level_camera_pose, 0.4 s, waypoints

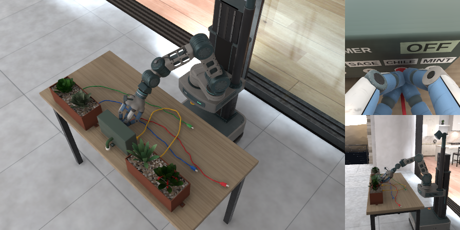R -251 1354 1030, -53 69 -49, -11 51 85, 0, tips 0 -6 159, 13 0 160, 0 10 158, -14 0 158. Camera 1415, -1 78 62, 100 1 0
R437839507447569451489551585000t500500500i500500500m500500500r500500500

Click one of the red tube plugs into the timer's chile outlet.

R438839508447569451488551585000t500502497i492500495m500494497r505500497
